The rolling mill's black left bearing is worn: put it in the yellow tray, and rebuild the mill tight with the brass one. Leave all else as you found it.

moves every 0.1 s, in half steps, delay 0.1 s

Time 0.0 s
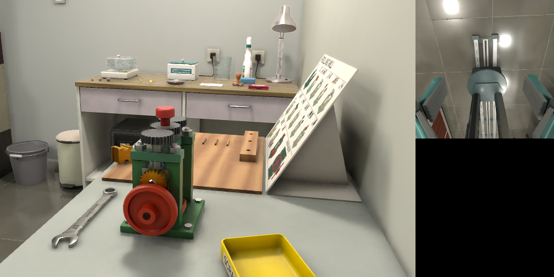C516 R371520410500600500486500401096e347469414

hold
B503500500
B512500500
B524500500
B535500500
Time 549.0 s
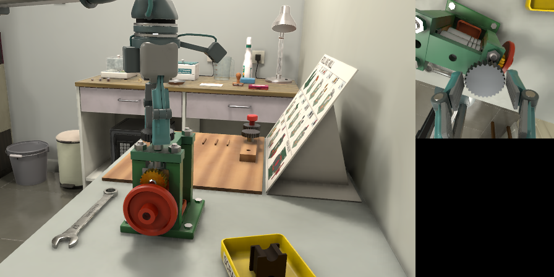C516 R475539395500600500540500408057e450484399

R500500500500366500500
R500500500500366500500
R500500500500366500500
R500500500500366500500
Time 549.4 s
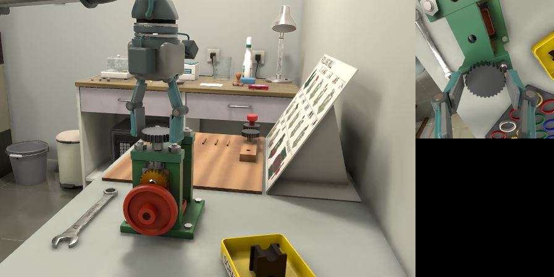C516 R475539395500600500594500465057e451484399

R500500500500366500500
R500500500500364500500
R500500500500364500500
R500500500500368500500
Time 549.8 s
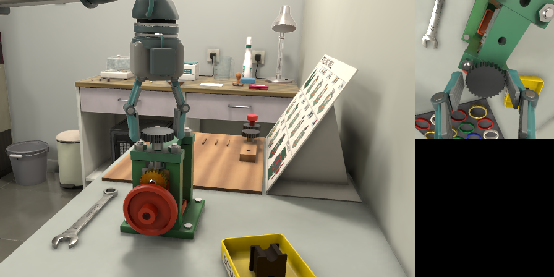C516 R475539395500600500590500544057e451484399

R500500500500382500500
R500500500500402500500
R500500500500436500500
hold
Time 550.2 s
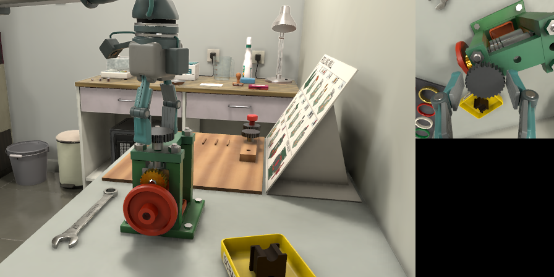C516 R475539395500600500543500590057e451484399

hold
R500500500500498500460
R500500500500500500460
R500500500500500500460
hold
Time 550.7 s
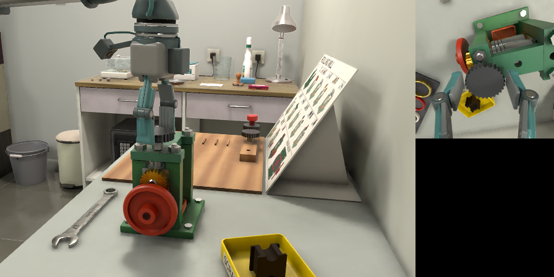C516 R475539395500600500535501594057e451484399

hold
R500500500500500500460
R500500500500500500460
R500500500500500500490
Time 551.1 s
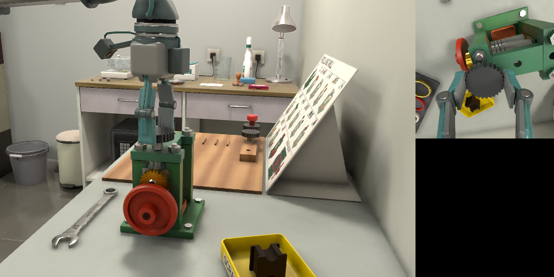C516 R475539395500600500535500594048e451484399

R500500500500500500490
R500500500500500500490
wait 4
R500502500500540500500
R500502500500582500500
R500502500500616500500
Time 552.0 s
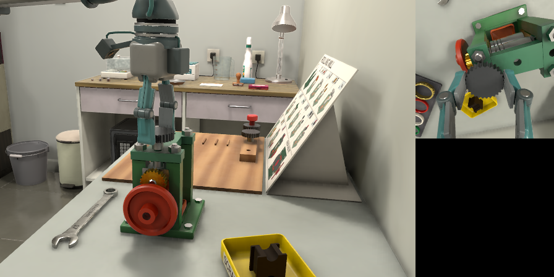C516 R475539395500600500546500589048e451484399

R500502500500628500500
R500502500500632500500
R500502498500634500500
R500502498500634500500
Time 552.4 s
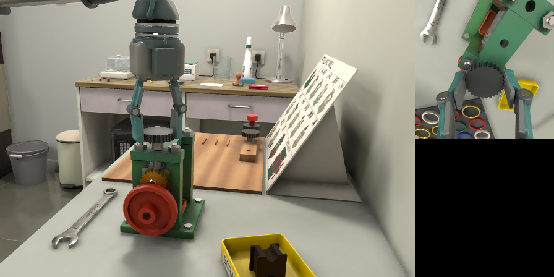C516 R475539395500600500594500534048e451484399

R500502498500634500500
R500502498498634500500
R498502498498636500500
R498502498498636500500
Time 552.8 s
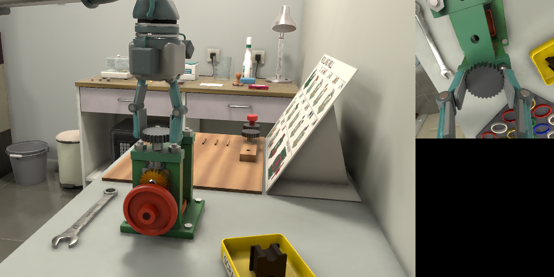C516 R475539395500600500590500456048e451484399

R498502498500636500500
R498502498500634500500
R498502498498634500500
R498502498498634500500
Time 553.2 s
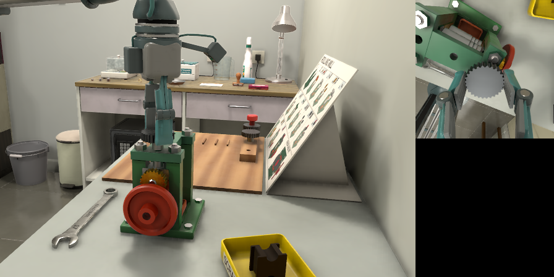C516 R476539395500600500530500405048e451484399

R496502501500634500500
R496502501500636500500
R496502501500636500500
R496502501500636502500
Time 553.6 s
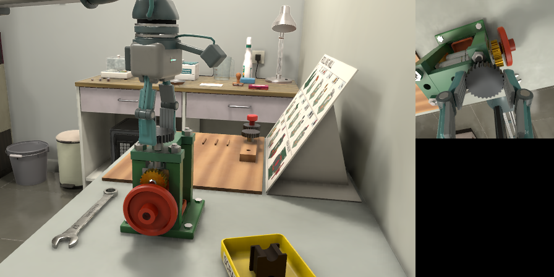C516 R476539395500600500452500413048e451484399

R498502500500634502500
R498502502500634502500
R498502502500634500500
R498502502500634500500
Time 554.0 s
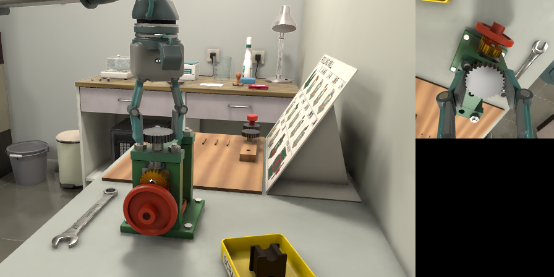C516 R475539395500600500403500474048e451484399

R498502502500634500500
R498502502500634500500
R500502502500636500500
R500502502500636500500
